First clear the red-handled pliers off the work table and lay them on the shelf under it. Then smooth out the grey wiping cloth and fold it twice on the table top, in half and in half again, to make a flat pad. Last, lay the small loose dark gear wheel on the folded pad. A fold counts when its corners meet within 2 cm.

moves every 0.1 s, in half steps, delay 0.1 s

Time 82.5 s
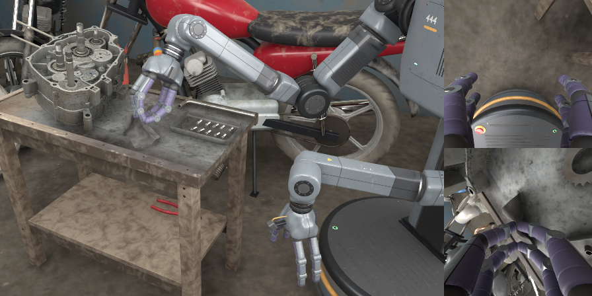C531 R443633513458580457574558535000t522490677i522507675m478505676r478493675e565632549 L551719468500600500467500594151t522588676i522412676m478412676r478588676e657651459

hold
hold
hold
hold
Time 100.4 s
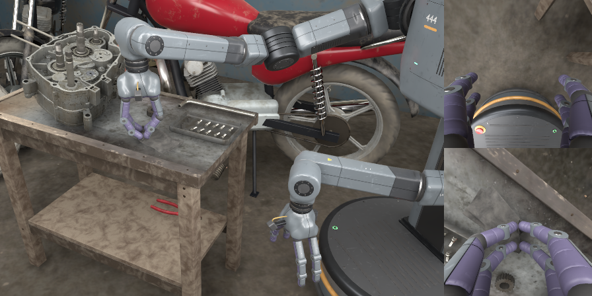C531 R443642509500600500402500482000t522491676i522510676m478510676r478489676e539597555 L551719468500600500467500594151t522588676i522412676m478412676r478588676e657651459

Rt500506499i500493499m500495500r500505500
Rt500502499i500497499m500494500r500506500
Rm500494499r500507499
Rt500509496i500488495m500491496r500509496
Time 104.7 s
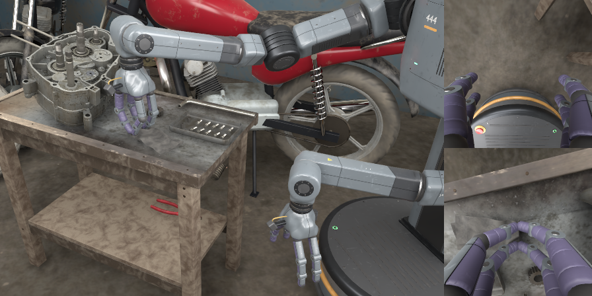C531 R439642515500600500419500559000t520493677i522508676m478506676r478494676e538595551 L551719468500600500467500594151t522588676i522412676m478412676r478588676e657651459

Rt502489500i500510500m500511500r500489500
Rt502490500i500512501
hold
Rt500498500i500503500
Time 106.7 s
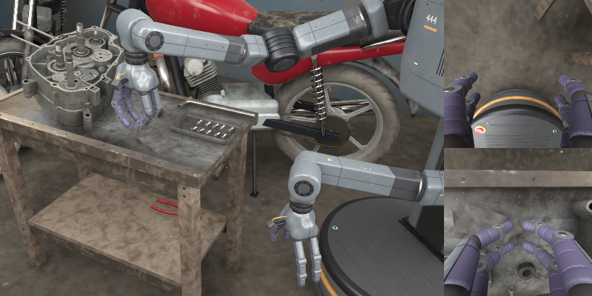C531 R439638515492600503408491539016t522483676i522518676m478517676r478483676e539598555 L551719468500600500467500594151t522588676i522412676m478412676r478588676e657651459

R524498483501464496500
R524498483501464496500
R524500485502466498500e502506518
R524500485502464498500
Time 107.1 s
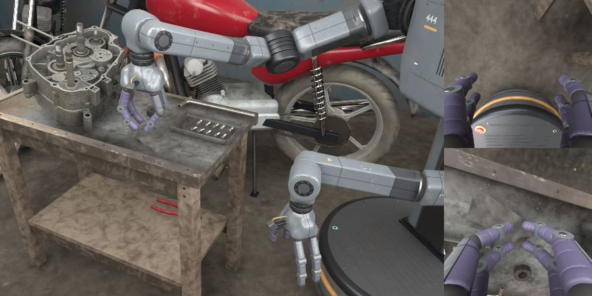C531 R444637511494600503401493513016t522483676i522518676m478517676r478483676e540600558 L551719468500600500467500594151t522588676i522412676m478412676r478588676e657651459

R524498485501464496500
R526498482499464496500
R524498485500466498500
R524498485502466498500
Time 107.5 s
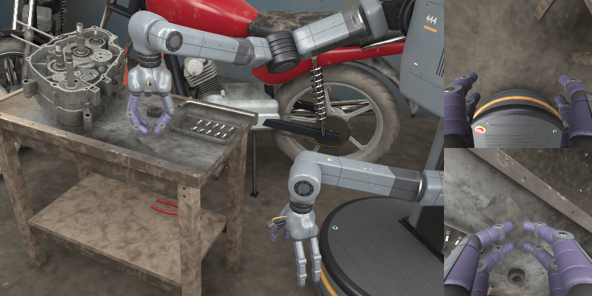C531 R450637508495600502401495485016t522483676i522518676m478517676r478483676e541602561 L551719468500600500467500594151t522588676i522412676m478412676r478588676e657652459

R524500483501464496500
R524500483501464496500
R524498485500466498500
R526498484500464498500
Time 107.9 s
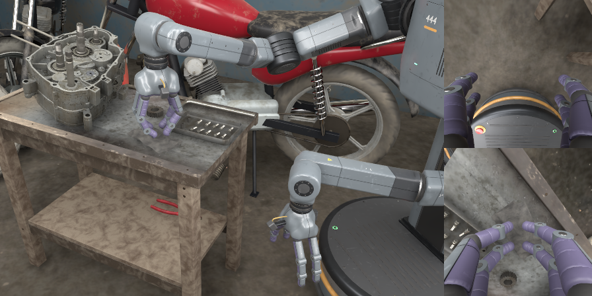C531 R455637504496600502409497459016t522483676i522518676m478517676r478483676e542603563 L551719468500600500467500594151t522588676i522412676m478412676r478588676e657652459

R526498484500464498500
R524498483500466498500
R524498483500466498500e498492512
R524500483499464496500e495482521
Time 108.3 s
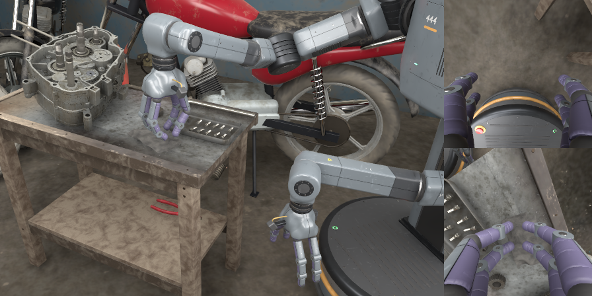C531 R460637501496600501421498438016t522483676i522518676m478517676r478483676e543604565 L551719468500600500467500594151t522588676i522412676m478412676r478588676e657652459

R522498485499464496500e493476525
R524498485500464498500e493478525
R524498485500464498500e497484521
R524498485500464498500e499492510
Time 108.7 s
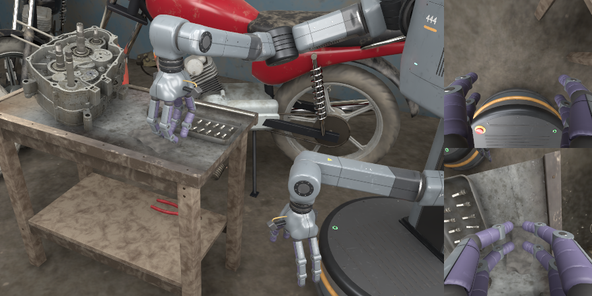C531 R465637497498600500441499419016t522483676i522518676m478517676r478483676e541600570 L551719468500600500467500594151t522588676i522412676m478412676r478588676e657651459

R522500485500466498500e501498506
R518506487500468498500
R511514492500470498500
R504514497500478498500
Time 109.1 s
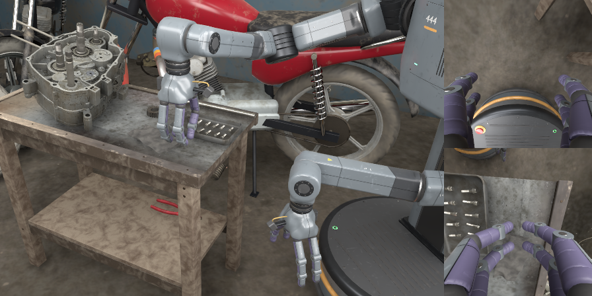C531 R470637494499600500468500405016t522483676i522518676m478517676r478483676e541599572 L551719468500600500467500594151t522588676i522412676m478412676r478588676e657652459

R500508500500490500500
R500500500
hold
hold
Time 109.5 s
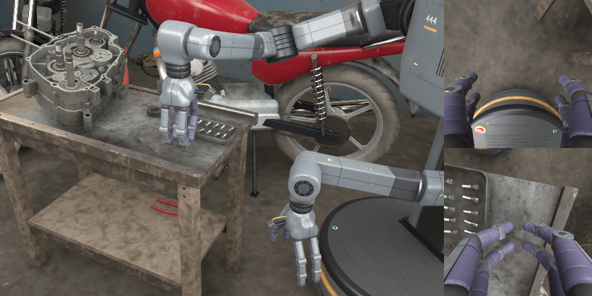C531 R471639494499600500475500403016t522483676i522518676m478517676r478483676e541599572 L551719468500600500467500594151t522588676i522412676m478412676r478588676e657652459

R496510499501500490500
R494520497504500481500e488482471
R493522495502500488500e490478483
R496516501e496488501
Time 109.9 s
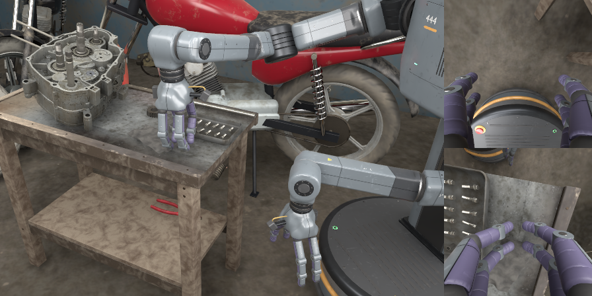C531 R470642493508600501475503403016t522483676i522518676m478517676r478483676e540597569 L551719468500600500467500594151t522588676i522412676m478412676r478588676e657652459

R500508502500500500500e499496504
hold
R500504500
hold
